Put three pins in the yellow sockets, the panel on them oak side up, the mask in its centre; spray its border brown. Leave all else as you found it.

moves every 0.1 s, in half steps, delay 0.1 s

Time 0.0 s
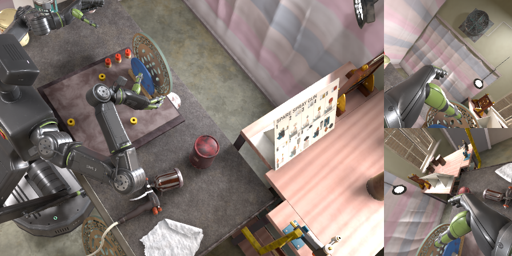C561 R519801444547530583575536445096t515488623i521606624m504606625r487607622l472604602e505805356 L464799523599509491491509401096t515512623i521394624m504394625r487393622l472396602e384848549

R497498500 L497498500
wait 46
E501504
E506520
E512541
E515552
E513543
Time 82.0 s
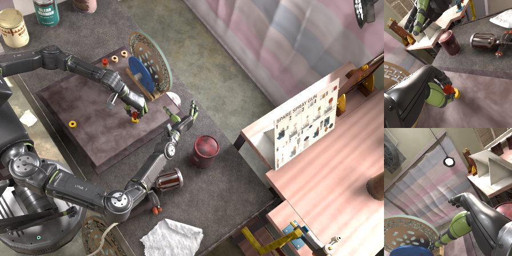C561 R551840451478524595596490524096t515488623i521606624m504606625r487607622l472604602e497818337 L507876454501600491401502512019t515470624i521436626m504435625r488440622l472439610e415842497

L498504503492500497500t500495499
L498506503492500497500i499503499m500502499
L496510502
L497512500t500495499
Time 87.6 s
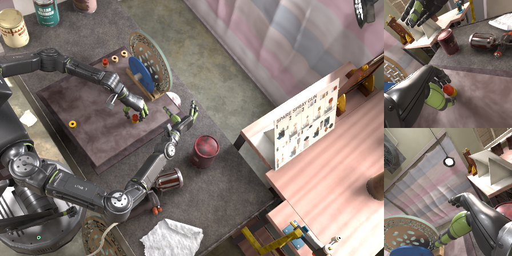C561 R551840451479524595596490524096t515488623i521606624m504606625r487607622l472604602e497818337 L507882454503599485401504512041t514480625i521425626m504424625r488427622l472425610e413848497

hold
L497494500
L497476500
L497452500
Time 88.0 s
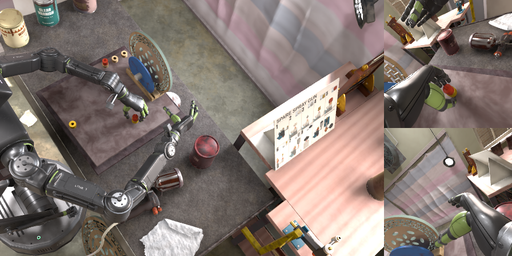C561 R551840451479524595597490524096t515488623i521606624m504606625r487607622l472604602e497818337 L507882454503599485401504512042t514482625i521424626m504425625r488425622l472422610e413847497

L495430504
L489424512502500501500e508456516
L470440543504496501500
L449466572506494502500
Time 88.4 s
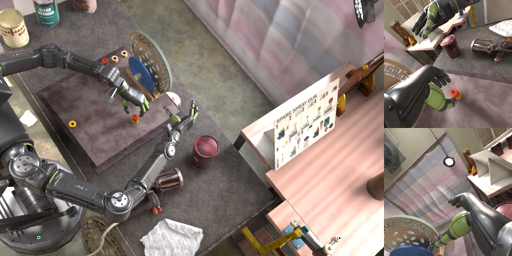C561 R551840450478524595596490524096t515488623i521606624m504606625r487607622l472604602e497818337 L506869455503599485401504512042t514482625i521424626m504425625r488425622l472422610e414841499

L437484588508494503500
L434492591508494503500
L437496590509494502500
L437496590509492502500
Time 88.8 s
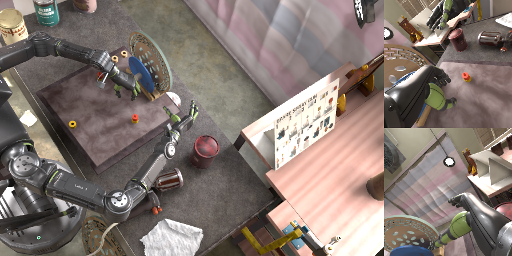C561 R551840451478524595596490524096t515488623i521606624m504606625r487607622l472604602e497818337 L495865472502600491400502508042t514482625i521424626m504425625r488425622l472422610e403839511

L438496589509492502500
L437496590508494503500e434488538
L442498594508496503500e434484535
L448498596506496502500
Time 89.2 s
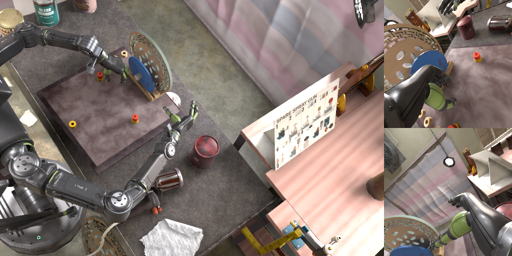C561 R551840450479524595597490524096t515488623i521606624m504606625r487607622l472604602e497818337 L482865492501600497400501502042t514482625i521424626m504425625r488425622l472422610e388838520

L453502600
L457502600
L463504592
L468506579
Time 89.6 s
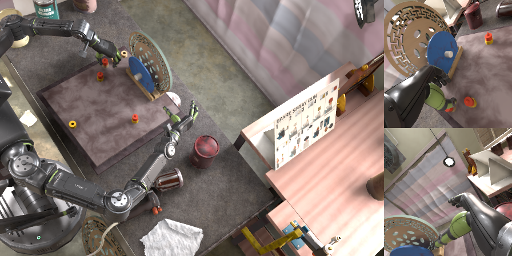C561 R551840451479524595596490524096t515488623i521606624m504606625r487607622l472604602e497818337 L472865513500600500400500501042t514482625i521424626m504425625r488425622l472422610e375836525

L480514550
L488520526
L494514508
hold
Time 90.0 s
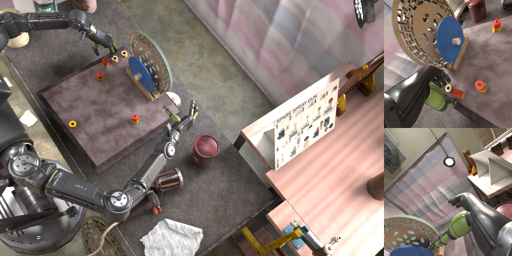C561 R551839451479524595596490524096t515488623i521606624m504606625r487607622l472604602e497818337 L468868525500600499400500501042t514482625i521424626m504425625r488425622l472422610e370837526

hold
hold
L498498499
hold
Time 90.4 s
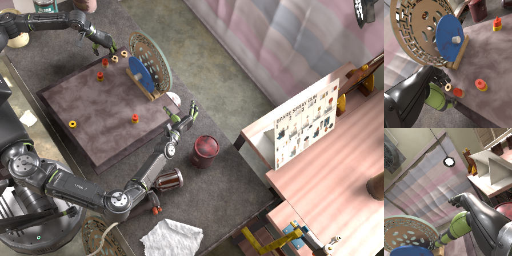C561 R551840451479524595596490524096t515488623i521606624m504606625r487607622l472604602e497818337 L468869526500600500400500501042t514482625i521424626m504425625r488425622l472422610e369837526

hold
L497516500
L498536503
L498548503
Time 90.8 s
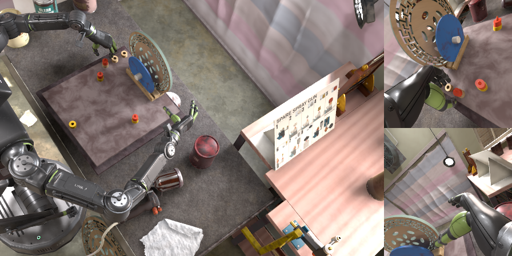C561 R551840451479524595597490524096t515488623i521606624m504606625r487607622l472604602e497818337 L468870526500600500400500501042t514482625i521424626m504425625r488425622l472422610e369838526

L497546500t501493500i500506500m500506500r500506500l500505500
L497540498t501488500i500512500m500512500r500512500l500511500
L498530499t501496500i500502500m500501500r500506500l500506500
L498516499t501486497i500507498m501503499r500505500l501506500
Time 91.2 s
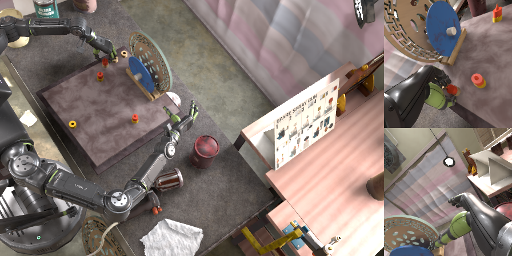C561 R551840451479524595597490524096t515488623i521606624m504606625r487607622l472604602e497818337 L467880526500600499400500501030t515476625i521430626m504431625r487431622l472428610e368842525

Lt500497499i500504499m501502500r500503500
Lt501487496i500510498m500506499
Lt502478492i499515496m500508498r500504500l500504500
Lt503472489i499517495m500508497
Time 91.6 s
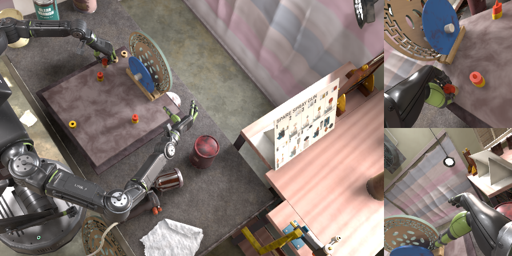C561 R551840451479524595596490524096t515488623i521606624m504606625r487607622l472604602e497818337 L468883526500600500400500501020t515469624i521434625m504434625r488436622l473434610e368843525

Lt503476491m500506498
Lt503480493i499516496r500501500l500502500
Lt502488496i499511497m500504499
Lt501490497i499510497
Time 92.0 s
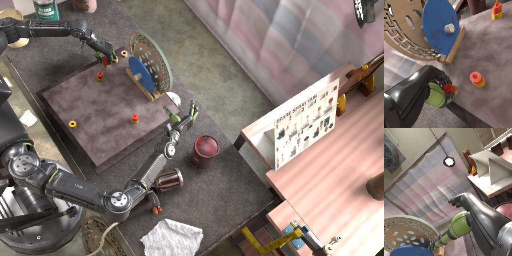C561 R551840451479524595597490524096t515488623i521606624m504606625r487607622l472604602e497818337 L468882526500600500400500501018t515467623i521434626m504435625r488439622l473437610e368843525

L497498500t501492498i499509498m501503499
Lt501493498
Lt501493498i500508498m500502499
Lt501493498i500507498
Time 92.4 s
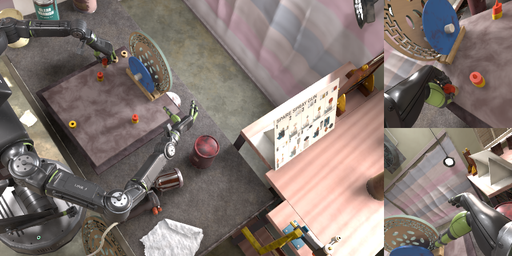C561 R551840451479524595597490524096t515488623i521606624m504606625r487607622l472604602e497818337 L468882526500600500400500501019t515469624i521434626m504435625r488439622l473438610e368843525

Lt501494498i500506498
L497488500m500501500
L497472500
L498456499t501492498i499507498
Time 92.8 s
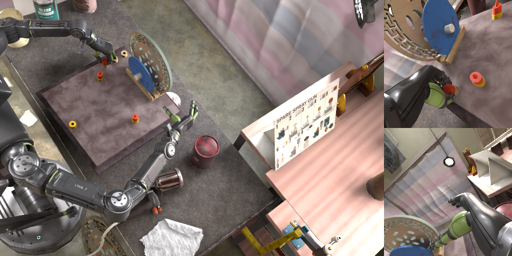C561 R551840451479524595596490524096t515488623i521606624m504606625r487607622l472604602e497818337 L468882526500600500400500501019t515470624i521435625m504435625r488439622l473438610e368842525

L498446499t501491498m501502499
L496436489t501489498i499508498m501503499r500501500e506470509
L490430473500502500500
L481444448502506501500i500509498
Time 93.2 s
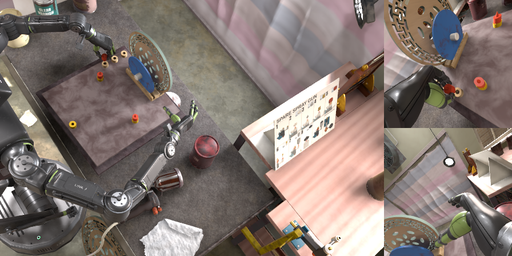C561 R551840451479524595596490524096t515488623i521606624m504606625r487607622l472604602e497818337 L467871525500600500400500500019t515469624i521435625m504436625r488440622l473438610e369838526

L473474420500508500500t501491497i500508498m500502499
L468496406500508500500
L466502402500508500500
L467504400500510500500
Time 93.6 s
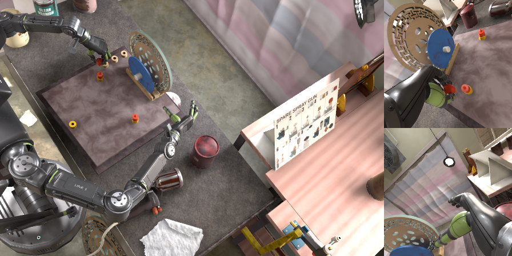C561 R551840451478524595596490524096t515488623i521606624m504606625r487607622l472604602e497818337 L462864511500600500400500505019t515469624i521435625m504435625r488440622l473438610e366836527

L467504400499510502500t501489497i499509497m500503499
L467502400499508502500r500501500l500501500
L468504403500508500500t501488497
L468504403498510499500i500510498
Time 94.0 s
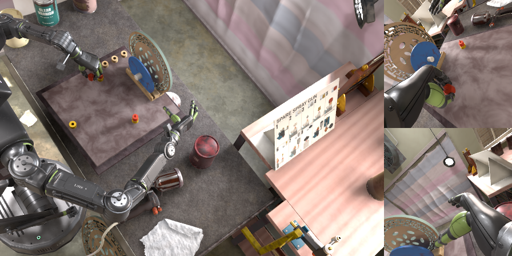C561 R551840451479524595596490524096t515488623i521606624m504606625r487607622l472604602e497818337 L456865489500600501401500512019t515469624i521435625m504436625r488441622l473439610e367839526

L466502402497510500500t502487497
L466502402499510502500m500503499
L468502403500508500500t501488496e548514483
L467504400500508500500t501490497i499509497e557510480
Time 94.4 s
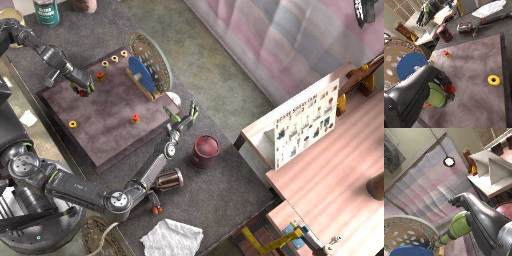C561 R551840451479524595596490524096t515488623i521606624m504606625r487607622l472604602e497818337 L449866468500600500402500519019t515469624i521435626m504436625r488441622l472439610e372842524

L468502403500510500500t501492498i499508498m500502500e563516472
L471512416500508500500t501493498i500507498e556524469
L476526435500506500500i500507498
L484532458499504502500t501494498
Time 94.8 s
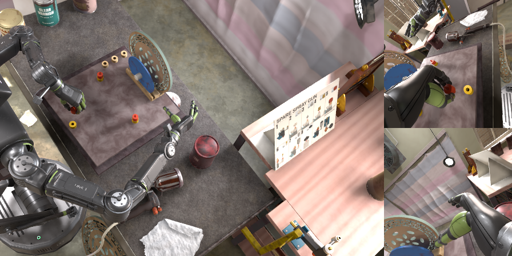C561 R551840450479524595597490524096t515488623i521606624m504606625r487607622l472604602e497818338 L442868448500600501403500525019t515470624i521435626m504436625r488441622l472439610e385846519

L489532482i499506498m500501499
L495522496t501493498
Lt501491498
Lt502489497i500507498
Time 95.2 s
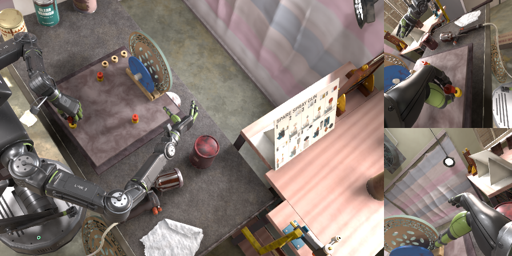C561 R551840451479524595597490524096t515488623i521606624m504606625r487607622l472604602e497818338 L440875443499600500404499526020t515470624i521435625m504436625r488441622l472439610e386851515

Lt502487497i500509498m501502500
hold
Lm500503499
Lt501490497
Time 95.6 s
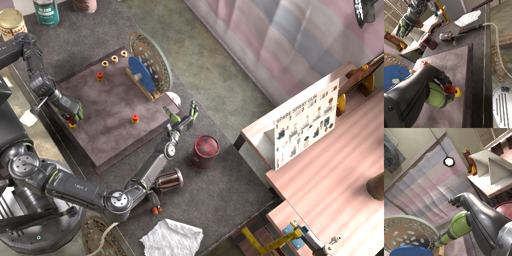C561 R551840451478524595596490524096t515488623i521606624m504606625r487607622l472604602e497818338 L440875443499600500404499526019t516469624i521435626m504435625r488441622l472439610e386851515

L497498500501500498500
Lt501492498i499508497
Lt501493499i499507498m500502500
Lt501493498
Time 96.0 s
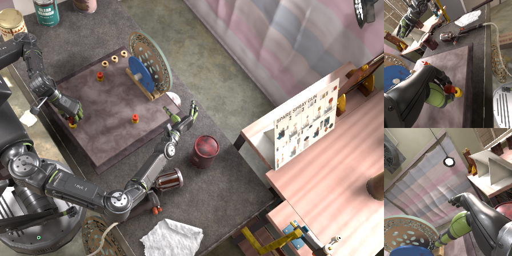C561 R551840451479524595597490524096t515488623i521606624m504606625r487607622l472604602e497818338 L440875443500600501404500526019t515470624i521435626m504436625r488441622l472439610e386851515

Lt501492498
Lt501493498m501501499
Lt501494498i500506498
Lt501494499
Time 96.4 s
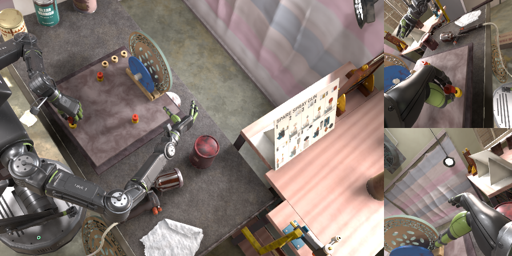C561 R551840451479524595597490524096t515488623i521606624m504606625r487607622l472604602e497818338 L440875443500600501404500526019t515470624i521435625m504436625r488441622l472439610e386851515

Lt501492498m500501500
Lt502489497i499507498
Lt502488497m500502500
Lt502489497m500502499
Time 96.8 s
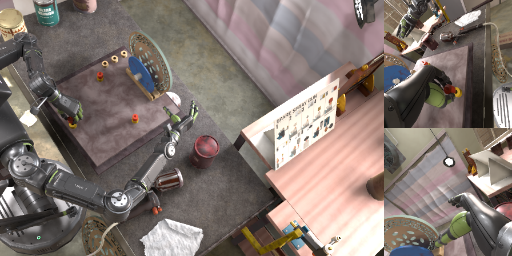C561 R551840451479524595597490524096t515488623i521606624m504606625r487607622l472604602e497818338 L440875443500600501404500526019t515470624i521435625m504436625r488441622l472439610e386851515

Li500508498
hold
hold
hold
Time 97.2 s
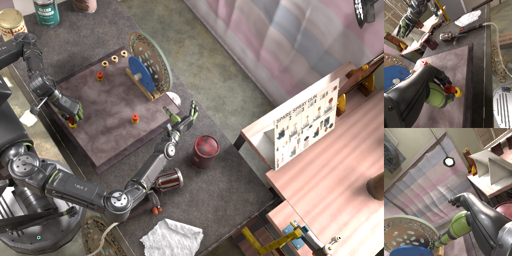C561 R551840451479524595597490524096t515488623i521606624m504606625r487607622l472604602e497818338 L440875443500600501404500526019t516470624i521435625m504436625r488441622l472439610e386851515

hold
hold
hold
hold
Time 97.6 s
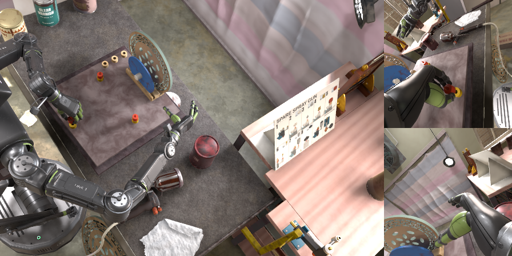C561 R551840451479524595597490524096t515488623i521606624m504606625r487607622l472604602e497818338 L440875443500600501404500526019t516470624i521435625m504436625r488441622l472439610e386851515

hold
L498502503497500498500
L498508503494500495500
L498512503494500495500
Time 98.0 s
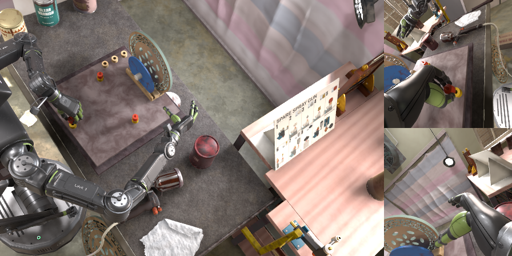C561 R551840450479524595597490524096t515488623i521606624m504606625r487607622l472604602e497818338 L440875443500600500404500526019t516470624i521435625m504436625r488441622l472439610e385851516

L498512503
L499514502498500499500
L499514502
L497508500
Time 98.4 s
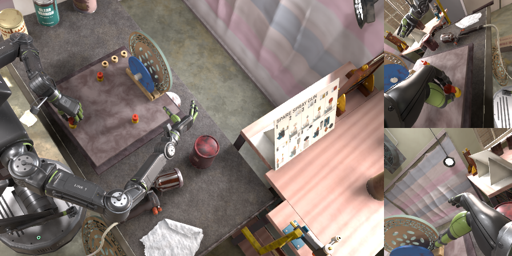C561 R551840451479524595596490524096t515488623i521606624m504606625r487607622l472604602e497818338 L441878443503600497404503526019t516470624i521435625m504436625r488441622l472439610e381853516

hold
hold
Lt501490498
hold
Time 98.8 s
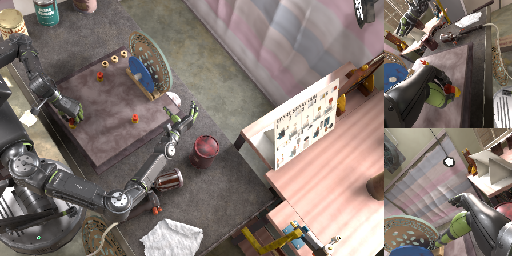C561 R551840451479524595597490524096t515488623i521606624m504606625r487607622l472604602e497818338 L441879443503600496404503526019t516470624i521435625m504436625r488441622l472439610e380854516

hold
Lt500491498
Lt500492498
Lt501493498i499507498m500501500
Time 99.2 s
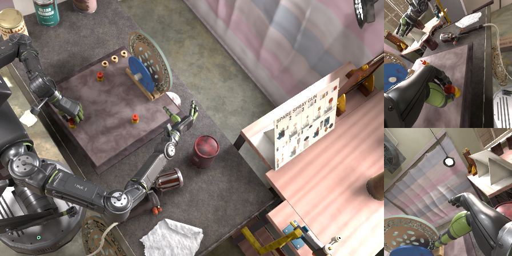C561 R551840451479524595597490524096t515488623i521606624m504606625r487607622l472604602e497818338 L441879443503600496404503526019t516470624i521435625m504436625r488441622l472439610e380854516

hold
Lt501494499i500506499
hold
hold
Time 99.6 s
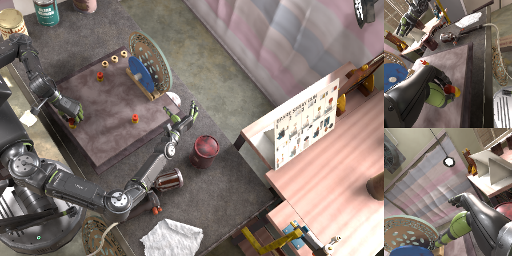C561 R551840451479524595597490524096t515488623i521606624m504606625r487607622l472604602e497818338 L441879443503600496404503526020t515470624i521435625m504436625r488441622l472439610e380854516

Lt501495499i499504499
Lt501496499
Lt500497499i500503499m500500499
Lt500498499m500499500
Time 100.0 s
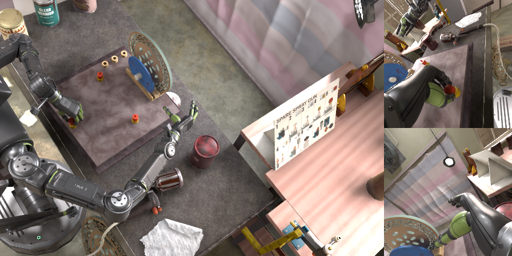C561 R551840451479524595597490524096t515488623i521606624m504606625r487607622l472604602e497818338 L441879443503600496404503526020t515471625i521435626m504436625r488441622l472439610e380854516

Lt500497499
Lt501493498m500501500
Lt502490498i499505499m500503500
Lt502489497i499506498m500503499
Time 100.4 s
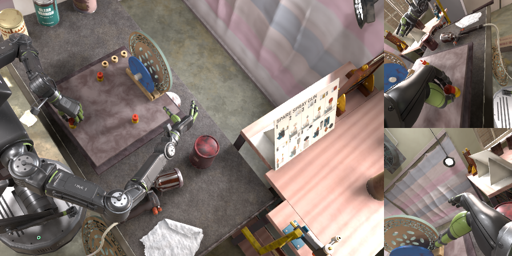C561 R551840451479524595597490524096t515488623i521606624m504606625r487607622l472604602e497818338 L441879443503600496404503526021t515471624i521435625m504435625r488441622l472439610e380854516

hold
Lt501492498
Lt500495499i500506499m500501500
Lt500494499
